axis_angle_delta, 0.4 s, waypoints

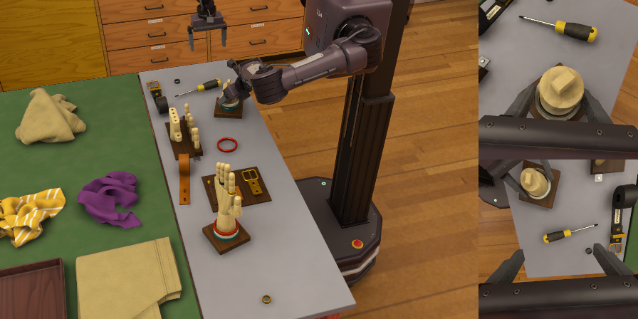R 424 -302 223, 0 0 -100, 100 1 0, 110. L 375 -180 58, 26 -56 -78, -91 -42 0, 72. Camera 808 1482 1295, -20 -71 -67, -96 27 1

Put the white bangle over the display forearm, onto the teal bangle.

right position: 0.0 -0.1 0.0
left position: 0.0 -0.1 -0.8; rotation: 0.88 0.45 -0.13 0.6; gripper: 9.5
